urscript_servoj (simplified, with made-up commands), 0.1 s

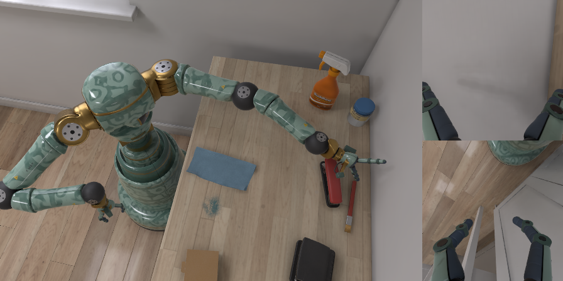R joints 44 76 -57 145 57 -83 -24, 280 -208 730, 15 0 -99, 0 100 0, 50, tips 0 -31 97, 0 30 97. L joints 109 41 -116 32 29 -14 83, 679 477 978, 89 44 -12, -11 -5 -99, 83, tips 0 73 79, 0 -73 80. Torso joints 226. Camera 749 -55 1829, -42 22 -88, 54 84 -5
right: servoj([0.7710, 1.3297, -1.0015, 2.5224, 0.9993, -1.4467, -0.4180])
right: rq_move(101)
right: set_thumb([0.000, -0.031, 0.097])
right: set_index([0.000, 0.030, 0.097])
left: servoj([1.8944, 0.7126, -2.0294, 0.5517, 0.5047, -0.2525, 1.4541])
left: rq_move(0)
left: set_thumb([0.000, 0.073, 0.079])
left: set_index([0.000, -0.073, 0.080])
set_torso([0.226])

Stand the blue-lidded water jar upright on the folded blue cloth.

right: servoj([0.7711, 1.3302, -1.0013, 2.5236, 0.9996, -1.4474, -0.4171])
right: set_index([0.000, 0.031, 0.097])
left: servoj([1.8504, 0.6924, -1.9987, 0.4980, 0.4665, -0.2263, 1.4835])
